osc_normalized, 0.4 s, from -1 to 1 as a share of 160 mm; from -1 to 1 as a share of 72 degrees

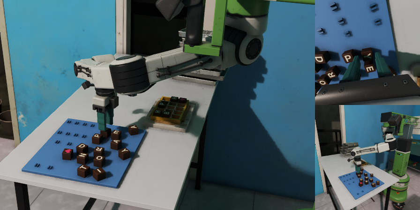R 767 -6 60, 0 0 -100, -16 -99 0, 40. Base. Camera 288 1256 811, 20 -87 -45, -97 -24 4

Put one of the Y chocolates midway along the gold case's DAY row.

[-0.001, 0.003, -0.010, -0.002, 0.000, -0.005, 0.14, 0.000, 0.000, 0.000]
